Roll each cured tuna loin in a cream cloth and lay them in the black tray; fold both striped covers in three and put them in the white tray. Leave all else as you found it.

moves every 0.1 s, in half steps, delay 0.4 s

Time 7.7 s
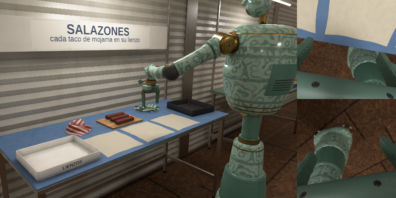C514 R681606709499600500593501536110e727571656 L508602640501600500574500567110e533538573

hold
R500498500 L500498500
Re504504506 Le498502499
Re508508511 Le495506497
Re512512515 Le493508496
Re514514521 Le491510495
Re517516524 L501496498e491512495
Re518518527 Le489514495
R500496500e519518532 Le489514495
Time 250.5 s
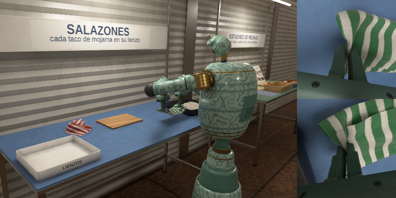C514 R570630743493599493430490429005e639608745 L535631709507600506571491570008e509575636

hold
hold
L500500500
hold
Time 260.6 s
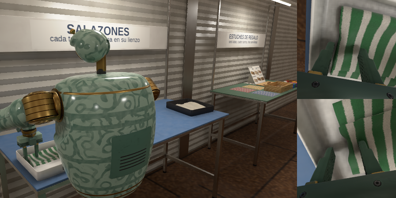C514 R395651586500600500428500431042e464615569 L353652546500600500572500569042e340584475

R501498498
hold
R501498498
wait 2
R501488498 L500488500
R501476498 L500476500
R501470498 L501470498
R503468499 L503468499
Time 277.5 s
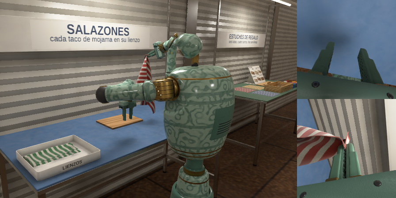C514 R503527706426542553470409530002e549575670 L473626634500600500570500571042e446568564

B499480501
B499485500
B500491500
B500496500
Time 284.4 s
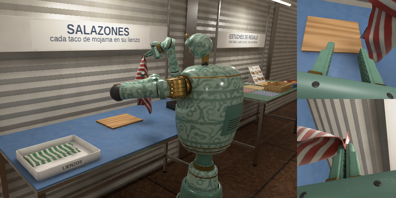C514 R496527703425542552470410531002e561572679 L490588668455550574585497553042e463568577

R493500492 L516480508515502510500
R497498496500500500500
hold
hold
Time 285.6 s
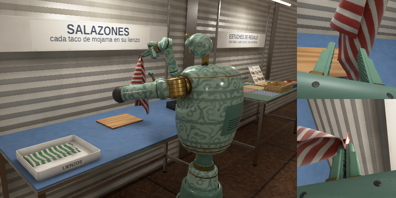C514 R491527699425542551470410531002e561570679 L497578673453521586588500548039e465572582

hold
hold
hold
hold
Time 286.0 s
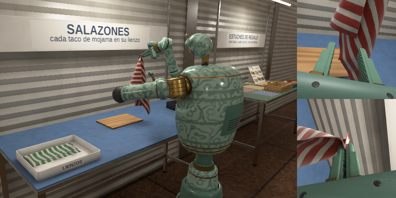C514 R491527699425542551470410531002e561570679 L497578673453521586588500548039e465572582

hold
hold
hold
hold
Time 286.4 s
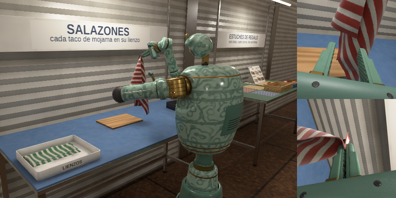C514 R491527699425542551470410531002e561570679 L497578673453521586588500548039e465572582

hold
hold
hold
hold
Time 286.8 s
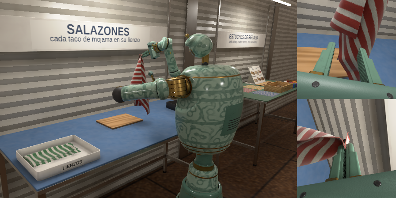C514 R491527699425542551470410531002e561570679 L497578673453521586588500548039e465572582

hold
hold
hold
hold
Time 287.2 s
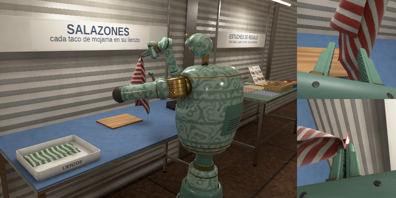C514 R491527699425542551470410531002e561570679 L497578673453521586588500548039e465572582

hold
hold
hold
hold
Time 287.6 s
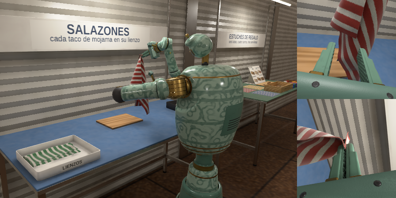C514 R491527699425542551470410531002e561570679 L497578673453521586588500548039e465572582

hold
hold
hold
hold
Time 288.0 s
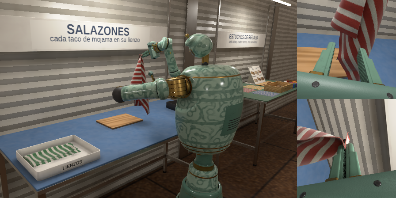C514 R491527699425542551470410531002e561570679 L497578673453521586588500548039e465572582

hold
hold
hold
hold
hold
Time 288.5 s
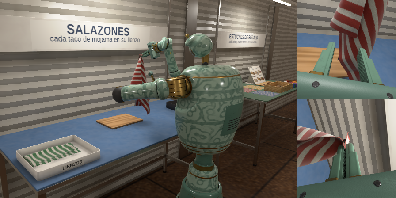C514 R491527699425542551470410531002e561570679 L497578673453521586588500548039e465572582

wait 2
L504500518501488503503
L510500537503476504500
L514500543503472504500
L510500537504472505500
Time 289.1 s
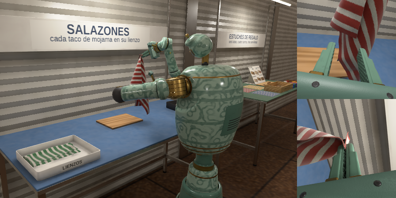C514 R491527699425542551470410531002e561570679 L497578673453521586588500548039e465572582

L504500531505470503500e554534561
L500500527505470503500
L495500522503472504503
L491500518503474504500
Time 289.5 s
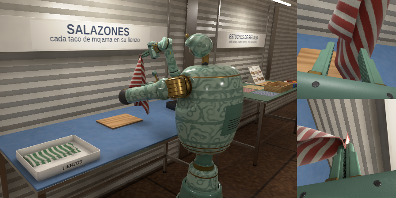C514 R491527700425542551470410531002e561570679 L498578680439518577578501562042e472578594

L487500516504484502500
L486502513502494501500
L482500513
L482502513e487476500
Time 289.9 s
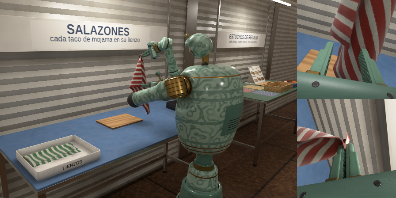C514 R491527700425542551470410531002e561570679 L498578686423515562563500578045e484585606

L481502515
L479502514
L478502511
L480502508
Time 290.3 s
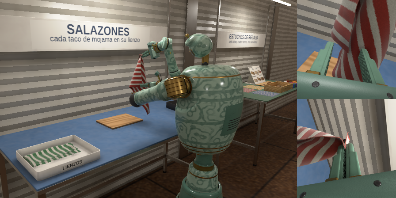C514 R491527699425542551470410531002e561570679 L494579689420514558559500581045e487585608

L487500504
hold
hold
hold
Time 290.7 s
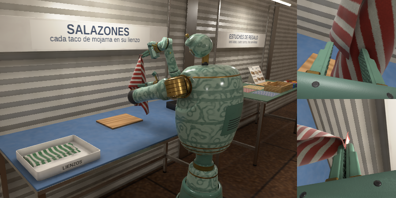C514 R491527699425542551470410531002e561570679 L490579692420514558559500581045e484581608

hold
hold
hold
hold
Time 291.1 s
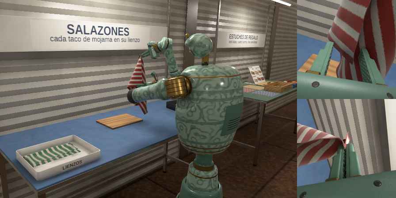C514 R491527699425542551470410531002e561570679 L488579693420514559559500581045e483580608

hold
L500498500500500500488
hold
hold
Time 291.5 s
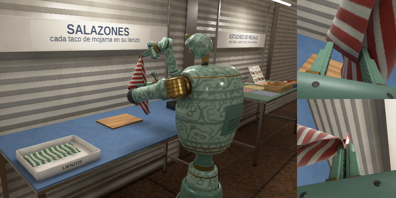C514 R491527699425542551470410531002e561570679 L488579693420514559559500581045e483580608

L501500498500500500489
hold
hold
hold
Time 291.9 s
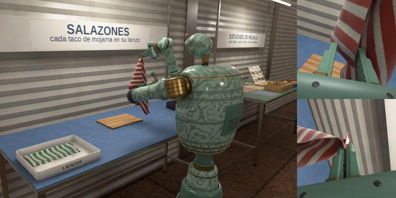C514 R491527699425542551470410531002e561570679 L488579693420514559559500581033e483580608

L503498499500500500490
hold
L501498498500500500497
L500500500500500500494
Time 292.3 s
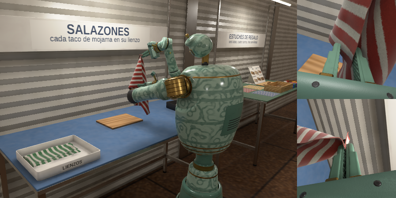C514 R491527699425542551470410531002e561570679 L488580693420514559559500581022e483580608

L500500500
L500498500500500500495
L501498498
hold
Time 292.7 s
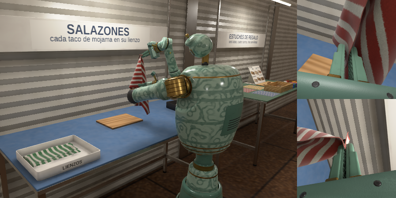C514 R491527699425542551470410531002e561570679 L488579693420514558559500581002e483580608

hold
hold
hold
hold
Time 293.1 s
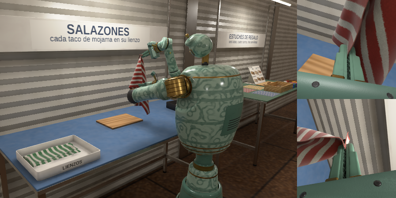C514 R491527699425542551470410531002e561570679 L488579693420514559559500581002e483580608

hold
R502504501496496500500 L494490495490506506500
R503508504491492500500 L485480490479512510500e469462482
R501510503490492502500 L481478488475514510500e463452476
R501510503490492502500 L481478488475514510500
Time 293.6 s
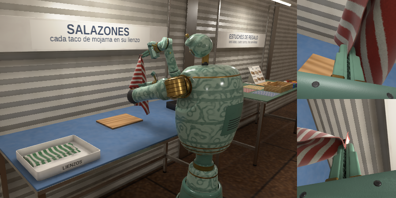C514 R491527699425542551470410531002e561570679 L488580693420514558559500581002e483580608

R503512504489490499500 L482478486474514511500
R504510506489490499500 L482478486474514511500
R502510505490492502500 L481478488477514510500
R501510503490492502500 L481478488477512510500
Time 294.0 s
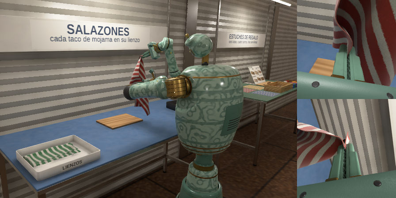C514 R491529700423545545469412535002e561571679 L485576691424518563565515574002e478573604

R503510504489492499500 L480478485474514511500e479454471
R503510504489490499500 L482476486474514511500e478452468
R503510504490490502500 L482476486477514510500
R502510505490492502500 L481478488477514510500
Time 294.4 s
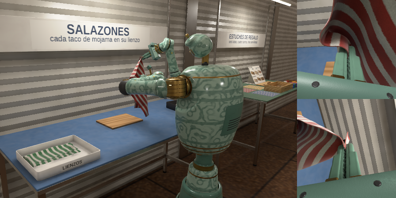C514 R492531701420548536467414539002e562572679 L481571689429523567570534563002e472565599

R502510505491492500500 L480478487475512510500
R503510504489490499500 L480478485474512511500
R503510504489490499500 L482478486476514512500
R503508504491492500500 L482478486477514510500
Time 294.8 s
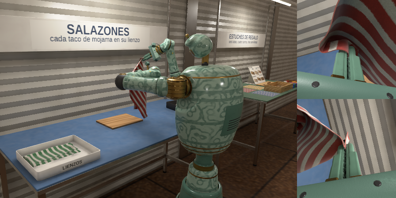C514 R492534702417550526464418543002e562574680 L477567686434530569572550547002e467556592

R503510504491492500500 L480476485475514510500
R503510504488492501500 L480478485475514510500
R503510504488490501500 L480480485476514512500
R503508504490490502500 L482478486476514512500
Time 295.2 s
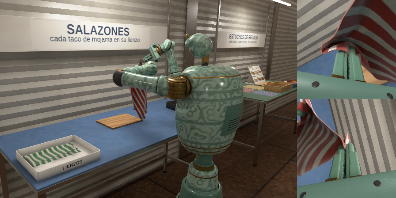C514 R492536704416552516460421547002e563574680 L473562683438537569571564529002e465549586

R504510505491492500500 L481478484474514511500
R504510505489492499500 L481478484475514510500
R503508504489490499500 L481478484477514510500
R503508504491490500500 L480478485476512512500
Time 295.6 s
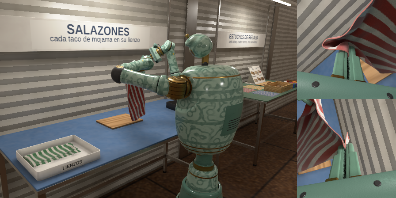C514 R492538705415553506457425550002e563575681 L468558680442545568568573509002e464544581

R503510504490492502500 L480478485476512512500
R504510505488492501500e497498496 L481478484474514511500
R504508505489490499500e496494495 L480478483474514511500
R503508504491490500500e496494495 L481478484477514510500
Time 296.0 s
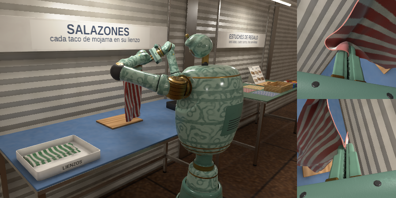C514 R493541706415553495453429552002e564575682 L463553677445554564560579486002e463538577

R503510504491492500500e498496499 L480478485477514510500
R503508504491492500500e500496500 L480478485477512510500
R503504504 L489486490485508508500
hold
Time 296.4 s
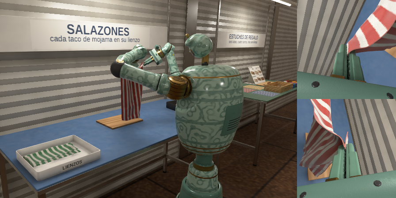C514 R493543707416552486450433554002e563574681 L459549674447560560552579467002e464535575

hold
hold
hold
R503500499498500499500
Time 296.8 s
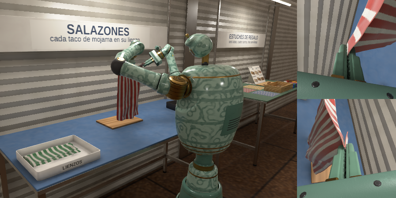C514 R493544708416551480447435555002e563574681 L456545672447564556544577453002e465532575

hold
hold
R501498498
hold
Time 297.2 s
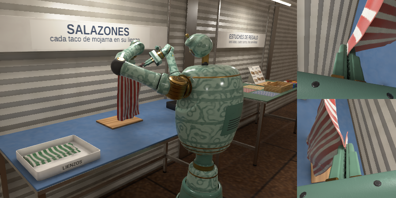C514 R494544708416551480447435555002e563574681 L456546672447564556544577453002e465532575

hold
hold
hold
hold
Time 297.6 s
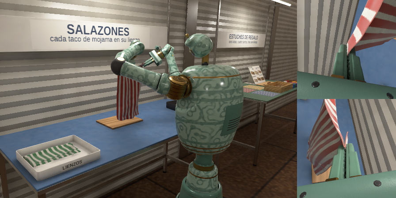C514 R494544707417551480447436556002e563574681 L456546672447564556544577453002e465532575

hold
hold
hold
hold
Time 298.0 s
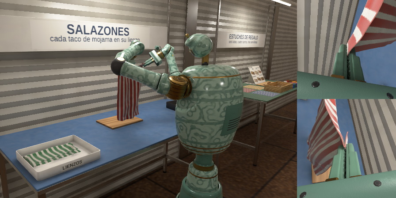C514 R494544707417551480447436556002e563573681 L456546672447564556544577453002e465532575

hold
hold
hold
hold
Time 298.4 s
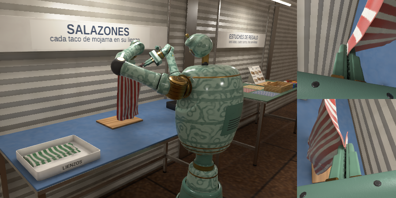C514 R494544707417551480447436556002e563573681 L456546672447564556544577453002e465532575

R505514494 L505514494498500499500
R510530489503502499500 L511528488
R514536487 L512534486499500497500
R514534485501502498500 L514532485497500496500
R515532483502502496500 L516532486
